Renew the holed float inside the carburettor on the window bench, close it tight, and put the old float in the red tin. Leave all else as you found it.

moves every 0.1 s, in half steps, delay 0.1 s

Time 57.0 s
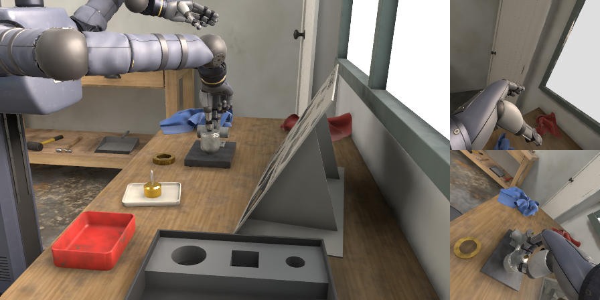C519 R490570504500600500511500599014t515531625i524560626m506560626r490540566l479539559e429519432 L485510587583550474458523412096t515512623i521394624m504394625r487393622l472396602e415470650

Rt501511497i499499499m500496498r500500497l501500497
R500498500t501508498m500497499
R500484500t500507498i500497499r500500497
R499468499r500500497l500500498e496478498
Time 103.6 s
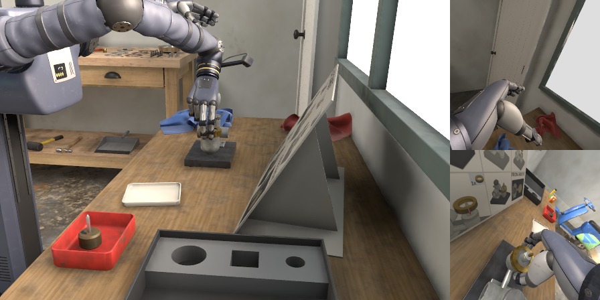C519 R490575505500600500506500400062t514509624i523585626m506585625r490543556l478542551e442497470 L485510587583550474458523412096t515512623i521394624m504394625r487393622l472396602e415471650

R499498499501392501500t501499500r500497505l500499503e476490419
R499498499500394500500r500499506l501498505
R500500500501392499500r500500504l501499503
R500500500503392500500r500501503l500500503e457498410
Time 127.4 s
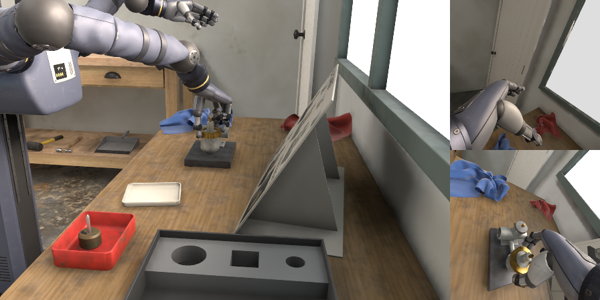C519 R490574504500600499562501578065t515507624i524587626m506587625r490540566l479539560e424505429 L485510587583550474458523412096t515512623i521394624m504394625r487393622l472396602e415471650

R500500500501468499500
hold
hold
hold
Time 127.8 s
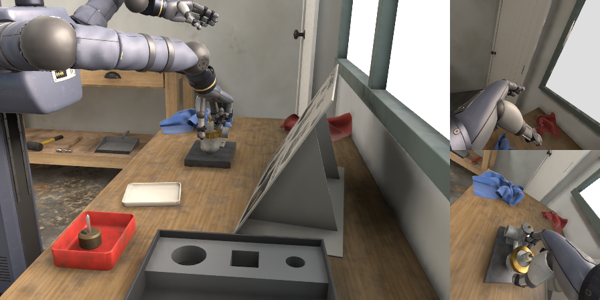C519 R490574504500600500545500589065t515507624i524587626m506587625r490540566l479539560e425514428 L485510587583550474458523412096t515512623i521394624m504394625r487393622l472396602e416470650

Rt500505500i500496500m500495500
hold
Ri500496500m500495500
Rt500504500i500496500m500496500
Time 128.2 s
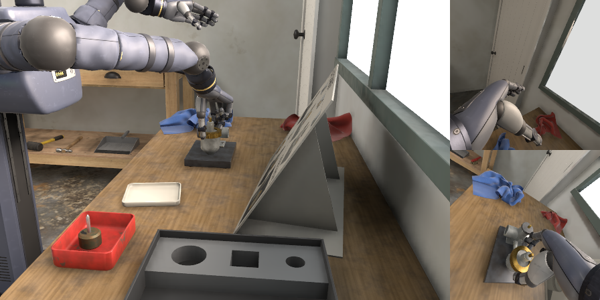C519 R490574504500600500545500589056t515511624i524583626m506582625r490540566l479539560e425514428 L485510587583550474458523412096t515512623i521394624m504394625r487393622l472396602e416470650

Rt500505500i499498500m500498500
Rt501516498i499493499m500493498r500500498l501501498
Rt502527495i499487498m500488497r500500497
Rm500488497r500500497l501500497
R500500500500510500500t502524496i499487499m500487498r500500497l500500497
R500500500500536500500t501519497i499489499m500489498r500500497e493460501
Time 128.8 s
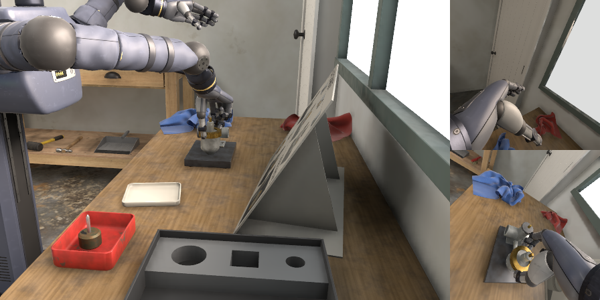C519 R490574504500600500548500588052t515514624i524581625m506580625r490540562l479539556e424514428 L485510587583550474458523412096t515512623i521394624m504394625r487393622l472396602e416470650

R500500500500558500500t501516498i499492499m500492499r500500497l500500498
R500500500500566500500t501513498i499493499m500493499r500500497l501501498
R497500500499564501500t501510499i499495500m500494500l501501498e501464513
R499500499499564501500t501509499m500495499r500501497l500501498
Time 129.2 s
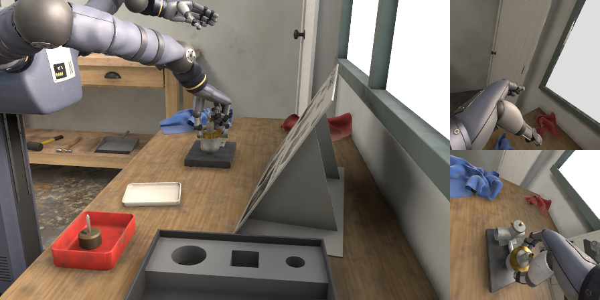C519 R490574504500600499581501558053t514513624i524581625m506581625r490540559l479540554e423503429 L485510587583550474458523412096t515512623i521394624m504394625r487393622l472396602e415470650

R500500500500570500500t501508499l500500498
R500500500500582500500l500501498
R500500500500590500500t501510499r499501499l500501499
R500500500500600500500t501511499i499494499m500494499
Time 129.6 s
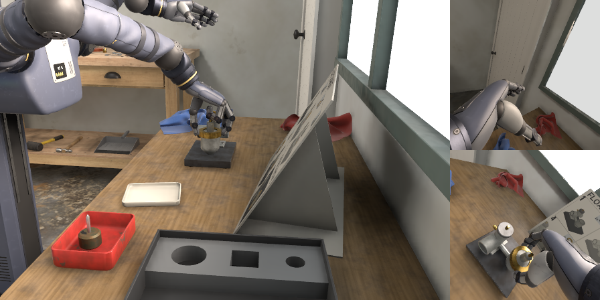C519 R490574504499600500599501512053t515513624i524581626m506581625r490541557l479541551e426501433 L485510587583550474458523412096t515512623i521394624m504394625r487393622l472396602e415470650

R500500500500606500500t501512499m500494499r500502499e547492576
R500500500499608499500
R500500500497610500500e546502593
R503500500499610501500t500512499
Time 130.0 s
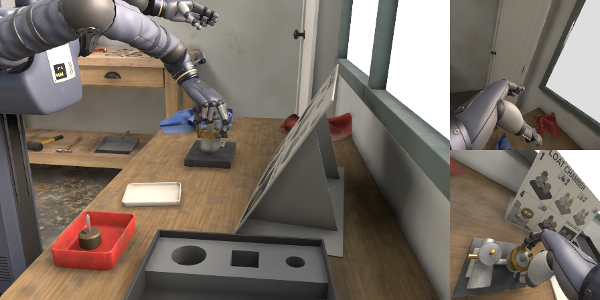C519 R490574504500600500572500430053t515512624i524581625m507580625r490543556l478542551e438500453 L485510587583550474458523412096t515512623i521394624m504394625r487393622l472396602e415471650

R501500499499610501500
R501500499500610500500e528526574
R500500500500608500500
R500500500500600500500e513508563
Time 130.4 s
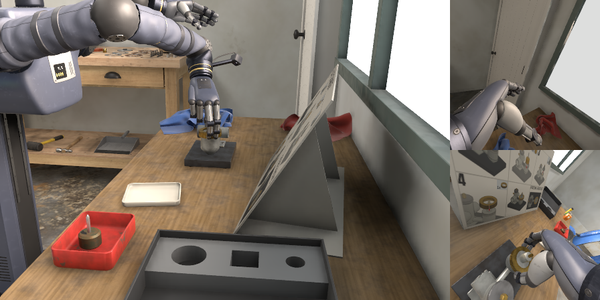C519 R490574504500600499499499400053t513512624i523580625m507580625r490543556l478542551e445506468 L485510587583550474458523412096t515512623i521394624m504394625r487393622l472396602e415470650

R500500500501584501500t503512499i500496500m499495499e508498554
R500500500500550500500
hold
hold
